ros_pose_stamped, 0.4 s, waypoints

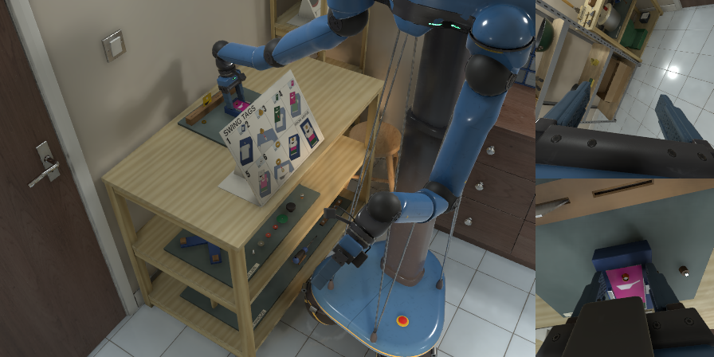R 64 -757 58, -3 18 -98, -99 -14 1, 60. L 636 169 307, 81 -15 -57, -58 -34 -74, 94. Base. Camera 1245 651 1380, -50 -52 -69, -70 71 -4
right_pose: {position: {x: 0.0637, y: -0.7569, z: 0.0578}, orientation: {x: -0.750, y: 0.655, z: 0.072, w: 0.057}}
right_gripper: {position: 0.0599}
left_pose: {position: {x: 0.6359, y: 0.1695, z: 0.3071}, orientation: {x: -0.707, y: 0.534, z: -0.414, w: 0.208}}
left_gripper: {position: 0.0940}
base: {forward: 0.0000, left: 0.0000, turn_left: 0.000}

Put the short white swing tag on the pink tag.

right_pose: {position: {x: 0.0419, y: -0.8062, z: 0.0878}, orientation: {x: -0.753, y: 0.657, z: 0.020, w: 0.015}}
left_pose: {position: {x: 0.6363, y: 0.1687, z: 0.3072}, orientation: {x: -0.711, y: 0.536, z: -0.409, w: 0.203}}
base: {forward: 0.0002, left: 0.0006, turn_left: 0.001}
